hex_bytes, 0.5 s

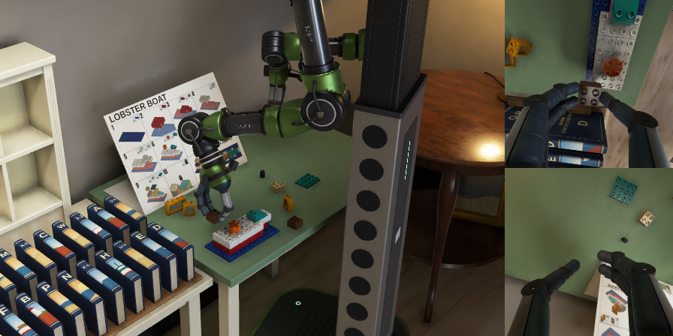R 86 1042 2102, 0 100 0, -26 0 -97, 25, tips 0 -22 145, 12 21 147, -12 21 147. L -92 1121 1644, -4 100 3, 73 6 -68, 27, tips 0 23 145, 12 -21 147, -12 -22 146. Base. Camera 1967, 0 51 86, 100 -1 0

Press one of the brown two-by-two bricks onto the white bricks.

800800800800800800CB480080080080080080080080080081586285C7E080B818E76800800800800800800800800800800800800
